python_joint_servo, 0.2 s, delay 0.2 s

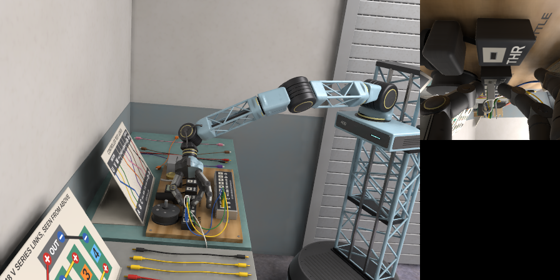R joints -11 84 -45 52 -81 -75 -22, 1003 85 886, 24 65 -72, -92 39 5, 22, tips 0 -23 176, 30 81 178, 0 23 178, -30 80 178. Torso joints 624. Base. Camera 1528 1372 1612, -40 -86 -32, -92 39 8
arm.servo_j([-0.200, 1.457, -0.778, 0.915, -1.418, -1.301, -0.389])
arm.gripper.move(0.022)
arm.move_thumb(0.000, -0.023, 0.176)
arm.move_index(0.030, 0.081, 0.178)
arm.move_middle(0.000, 0.023, 0.178)
arm.move_ring(-0.030, 0.080, 0.178)
torso.move(0.624)
base.move(0.000, 0.000, 0.000)

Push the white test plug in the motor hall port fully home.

arm.servo_j([-0.239, 1.421, -0.814, 0.950, -1.454, -1.289, -0.363])
arm.move_index(0.030, 0.080, 0.179)
arm.move_middle(0.000, 0.022, 0.178)
arm.move_ring(-0.030, 0.081, 0.179)
